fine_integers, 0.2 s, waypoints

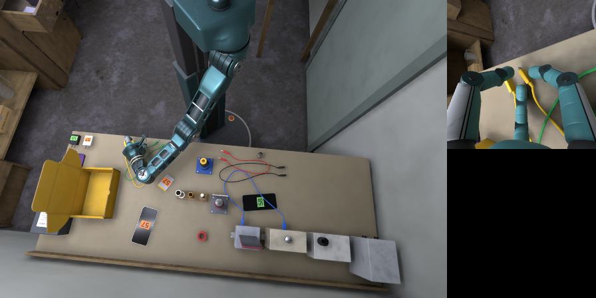R -45 -475 25, -73 4 -68, 68 -3 -73, 26, tips 0 -21 152, 18 11 153, -19 11 152. Base. Camera 497 -331 1072, -23 18 -95, 59 81 1
-4514,-47537,2538,-17760,-16849,7244,2632,0,-2133,15206,1846,1066,15270,-1882,1086,15225,0,0,0

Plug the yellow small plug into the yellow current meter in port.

-4593,-47492,1823,-17767,-16868,7243,2660,0,-2129,15209,1832,1069,15274,-1860,1101,15229,-31,0,0
